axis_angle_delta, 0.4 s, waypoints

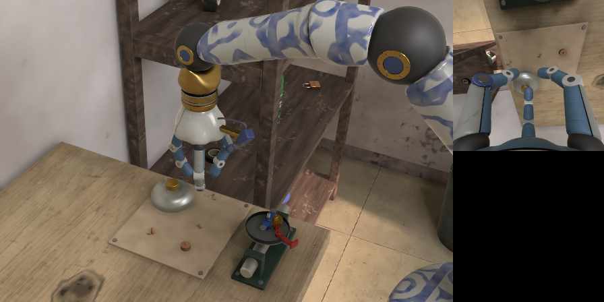R 593 121 104, -2 -1 -100, 35 94 -2, 37, tips 0 -26 146, 23 13 147, -23 13 146. Camera 16 754 784, 51 -62 -59, -76 -65 3

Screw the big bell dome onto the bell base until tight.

position: 6.9 0.2 -3.3; rotation: 0.01 -0.02 1.00 28.9; gripper: 3.7; thumb: 0.0 0.0 0.0; index: 0.0 0.1 0.0; middle: -0.1 0.0 0.0
